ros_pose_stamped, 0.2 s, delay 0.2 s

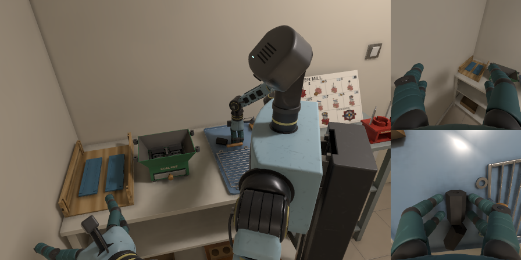R 281 -598 26, 0 0 -100, -36 93 0, 44, tips 19 -30 131, 19 30 131, -19 30 131, -19 -30 131. L 368 392 490, 88 -43 -21, -43 -90 6, 112, tips 19 66 131, 19 -66 131, -19 -66 131, -19 66 131. Base. Camera 52 622 897, 30 -79 -54, -95 -32 -6
right_pose: {position: {x: 0.2809, y: -0.5977, z: 0.0262}, orientation: {x: 0.181, y: -0.984, z: -0.001, w: 0.001}}
right_gripper: {position: 0.0439}
right_thumb: {thumb_x: 0.0187, thumb_y: -0.0300, thumb_z: 0.1309}
right_index: {index_x: 0.0186, index_y: 0.0300, index_z: 0.1314}
right_middle: {middle_x: -0.0186, middle_y: 0.0295, middle_z: 0.1312}
right_ring: {ring_x: -0.0186, ring_y: -0.0296, ring_z: 0.1308}
left_pose: {position: {x: 0.3679, y: 0.3923, z: 0.4901}, orientation: {x: 0.763, y: -0.152, z: 0.607, w: 0.163}}
left_gripper: {position: 0.1117}
left_thumb: {thumb_x: 0.0186, thumb_y: 0.0661, thumb_z: 0.1310}
left_index: {index_x: 0.0186, index_y: -0.0661, index_z: 0.1310}
left_middle: {middle_x: -0.0186, middle_y: -0.0661, middle_z: 0.1310}
left_ring: {ring_x: -0.0186, ring_y: 0.0662, ring_z: 0.1310}
base: {forward: 0.0000, left: 0.0000, turn_left: 0.000}

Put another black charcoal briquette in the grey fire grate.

right_pose: {position: {x: 0.2807, y: -0.5979, z: 0.0252}, orientation: {x: 0.180, y: -0.984, z: 0.000, w: 0.001}}
right_gripper: {position: 0.0217}
right_thumb: {thumb_x: 0.0187, thumb_y: -0.0181, thumb_z: 0.1309}
right_index: {index_x: 0.0186, index_y: 0.0180, index_z: 0.1314}
right_middle: {middle_x: -0.0186, middle_y: 0.0185, middle_z: 0.1312}
right_ring: {ring_x: -0.0186, ring_y: -0.0186, ring_z: 0.1308}
